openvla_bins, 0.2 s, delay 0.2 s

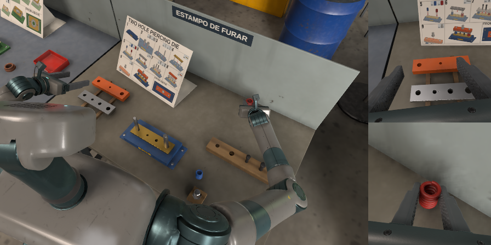R 320 -99 1297, 7 -37 92, 100 6 -5, 35. L -472 -193 1154, 40 -28 87, 88 39 -28, 100. Base. Camera 1051, -1 -56 -83

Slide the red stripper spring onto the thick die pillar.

107 126 103 127 122 119 45 128 128 128 128 128 128 200 128 128 128
